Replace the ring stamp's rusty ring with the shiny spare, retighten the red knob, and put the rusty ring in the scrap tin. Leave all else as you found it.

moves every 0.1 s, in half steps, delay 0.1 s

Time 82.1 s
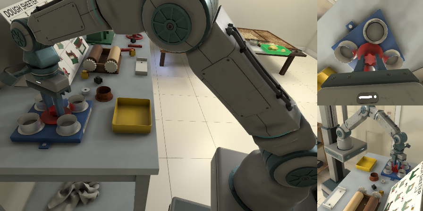C538 R436603361500600500415499552030e512517326

R499506501497618497500
R497506500497614497500
R497506500497606497500
R496506501499586499500
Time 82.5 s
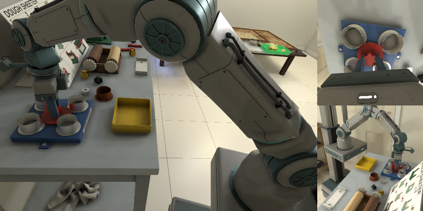C538 R436603361499600500482500598030e510518321

R497506503499560499500
R497506503499542499500
R497506503499536499500
R499506504499534499500
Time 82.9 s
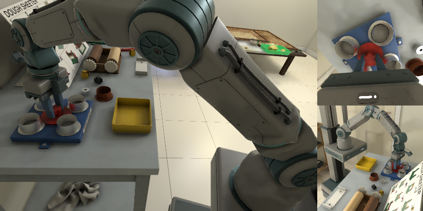C538 R436603361499600500527500596031e509520318

hold
hold
hold
R500506503500506500518
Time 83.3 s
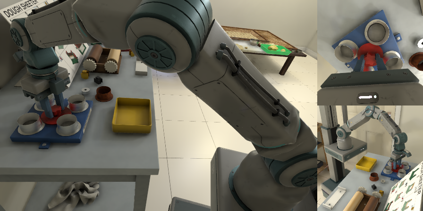C538 R436603361500600500539500592032e509521317

hold
R500506503
R499500499
R499492499
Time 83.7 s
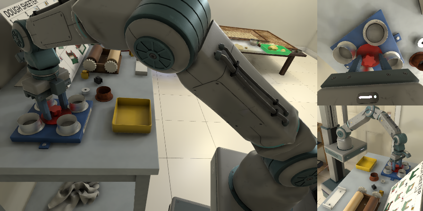C538 R436604362500600500541500591050e508521317

R499478499
R507454507500498500500
R516432518500494500500
R533434543500488500522
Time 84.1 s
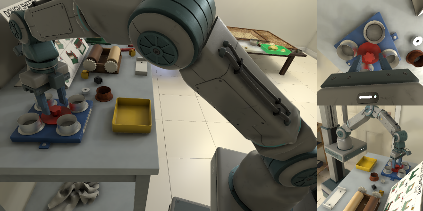C538 R437597362500600500540500592050e510519317

R553460574500480500500
R569488595500474500500
R572498601500472500500
R572500598500470500500
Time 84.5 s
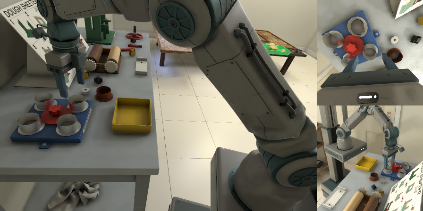C538 R448590378500600500526500597072e516513323

R572500598500472500500
R562512583500476500500
R539532555500484500500
R519542527500492500500
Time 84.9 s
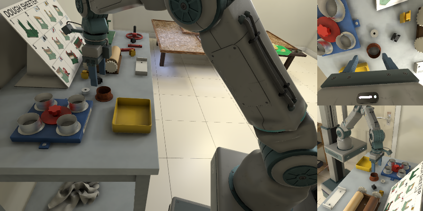C538 R462592396500600500508500600072e521510333

R507530510
R503514503
R499506499
R499504499
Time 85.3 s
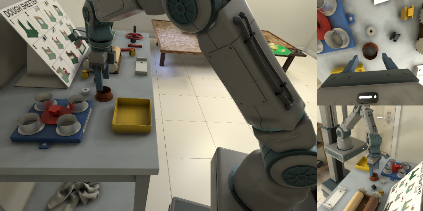C538 R464597398500600500506500600072e520511336

hold
hold
hold
R500510500
R503522500
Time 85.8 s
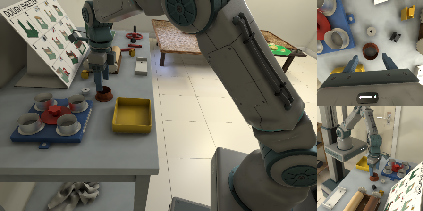C538 R463598398500600500506500600072e520511336

R503540500
R503548500
R501544499
R500532500
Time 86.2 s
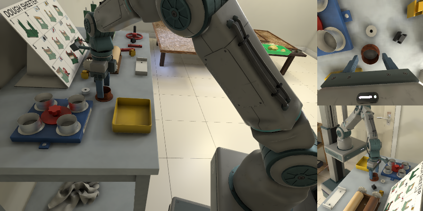C538 R464606398500600500506500600072e518513336

R500518500
R500510500
hold
hold
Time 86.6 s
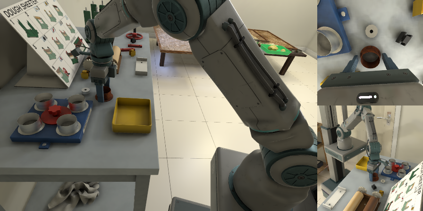C538 R464610398500600500506500600072e517515337

R501500501500500500460
R501500501500500500460
R500500500500500500460
R500500500500500500490
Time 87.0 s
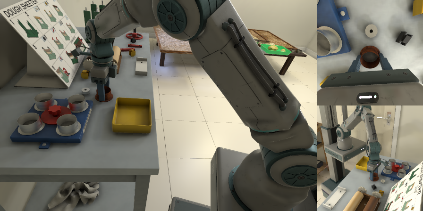C538 R464610398500600500506500600053e517515337

R500500500500500500490
R500500500500500500490
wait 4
R500484500
R500466500
R501436499
R507416493
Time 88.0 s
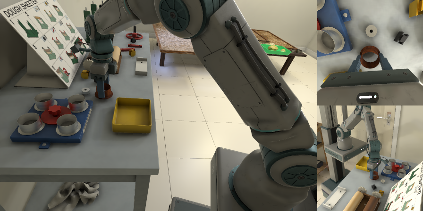C538 R464605398500600500506500600053e518514336

R531420471500496500500
R557440447500494500500
R578468425500492500500
R587488417501492499500
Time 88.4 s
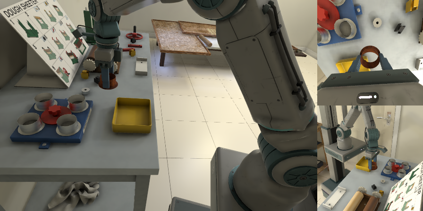C538 R472591390499600500503500600053e527504331

R589500414500492497500
R585504418499492499500
R566520438499494499500
R542536463
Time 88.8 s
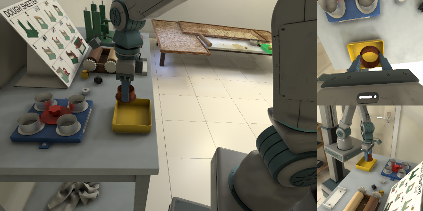C538 R489591373499600500497500600053e545491321

R517536483
R504520496
R500508500
hold
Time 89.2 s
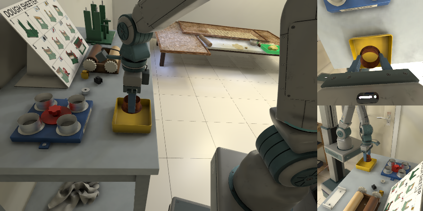C538 R493597370500600500497500600053e548490320

R500502500
hold
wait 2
R501510501
R501522501
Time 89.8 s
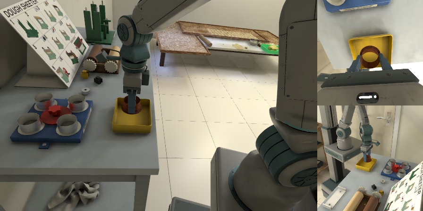C538 R493597370500600500497500600053e548490320

R499538501
R499546501
R500542500
R500528500
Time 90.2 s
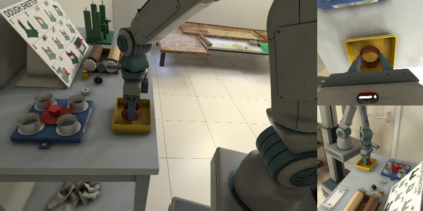C538 R493605370500600500497500600053e543492321

R500518500
R500514500
R500510500
hold
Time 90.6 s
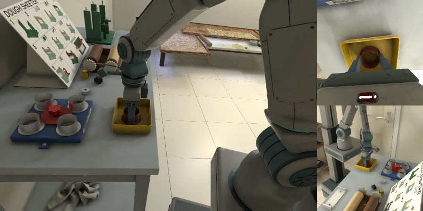C538 R493609370500600500497500600053e540494321

hold
R501506499500500500515
hold
hold
hold
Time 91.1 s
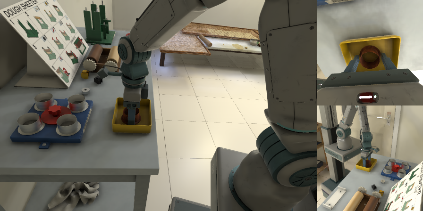C538 R493610370500600500497500600068e540494321

R499490501
R499476501
R500450500
R500420500
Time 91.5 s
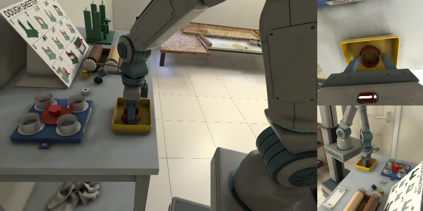C538 R493608370500600500497500600068e541493321

R506400497
R513392493500498500500
R528398485
R545408477
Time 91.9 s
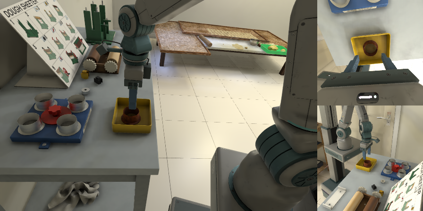C538 R494589369500600500496500600068e554488319

R548428474
R538452478
R520476488501500499500
R507490496
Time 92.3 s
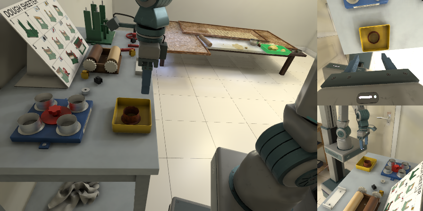C538 R502573364499600500496500600068e572484320

R501498499
hold
hold
hold
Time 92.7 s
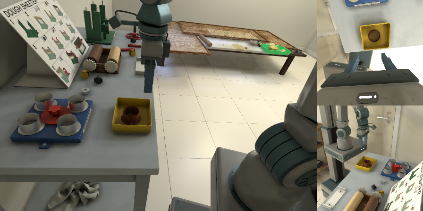C538 R503572364500600500496500600068e574483320

hold
hold
hold
hold
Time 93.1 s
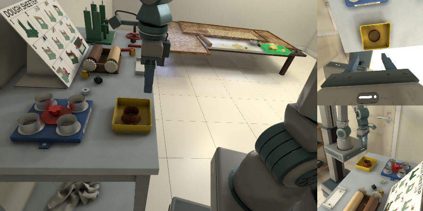C538 R503572364500600500496500600068e574483320

hold
hold
hold
hold
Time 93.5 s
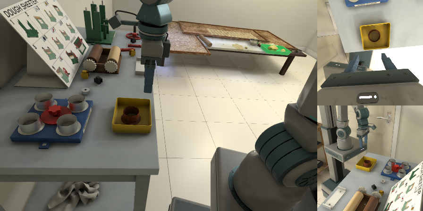C538 R503572364500600500496500600068e574483320

done
